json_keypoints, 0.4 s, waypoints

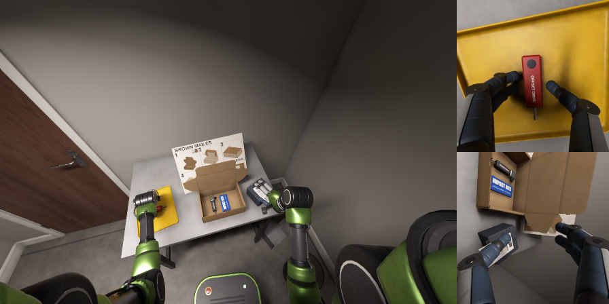R 458 -182 246, 70 44 -56, 47 30 83, 72, tips 0 -45 146, 12 44 146, -12 44 146. L 521 377 22, -7 20 -98, 100 7 -5, 43, tips 0 30 145, 12 -30 147, -12 -31 147. Base. Camera 110 -7 941, 66 -6 -75, -10 -100 0
{"right": {"points": [373.9, -235.0, 312.5, 436.8, -195.7, 207.6, 480.0, -168.5, 283.9], "thumb": [0.0, -45.2, 145.6], "index": [11.5, 43.7, 146.4], "middle": [-11.5, 43.7, 146.4]}, "left": {"points": [528.6, 352.9, 139.7, 552.2, 379.7, 20.8, 489.1, 375.1, 24.2], "thumb": [0.0, 30.1, 144.9], "index": [11.5, -30.2, 146.8], "middle": [-11.5, -30.5, 146.7]}, "base": [0.0, 0.0, 0.000]}

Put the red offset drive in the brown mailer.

{"right": {"points": [373.9, -234.9, 312.5, 436.8, -195.7, 207.4, 480.1, -168.3, 283.9], "thumb": [0.0, -45.5, 145.8], "index": [11.5, 44.0, 146.4], "middle": [-11.5, 44.0, 146.4]}, "left": {"points": [528.3, 352.3, 137.4, 546.7, 378.5, 18.7, 493.5, 374.7, 21.6], "thumb": [0.0, 23.2, 145.9], "index": [11.5, -21.9, 146.7], "middle": [-11.5, -22.5, 146.7]}, "base": [0.0, 0.2, 0.000]}
